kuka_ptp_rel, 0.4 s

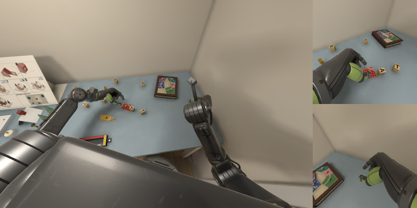R joints 20 6 -43 125 -27 -109 101, 455 -70 163, 52 33 -79, 52 -85 -1, 12, tips 15 28 124, 15 66 126, 6 44 75, -10 40 66, -21 40 59. L joints -17 47 16 105 83 -54 6, 399 341 65, 3 -62 -78, -100 -5 0, 13, tips 15 -27 124, 15 -67 126, 7 -43 74, -10 -41 66, -22 -39 60. Torso joints 452. Base. Camera 88 23 609, 54 16 -83, 28 -96 0

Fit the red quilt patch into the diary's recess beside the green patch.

R: PTP_REL {A1 0.03, A2 -0.06, A3 -0.08, A4 -0.03, A5 -0.08, A6 -0.05, A7 0.00}
R: GRIP(11.8)
L: PTP_REL {A1 1.32, A2 -1.43, A3 -2.06, A4 -2.91, A5 1.62, A6 0.10, A7 -4.33}
L: GRIP(12.4)
L: SET_thumb({thumb_x 0.1, thumb_y -1.2, thumb_z 0.2})
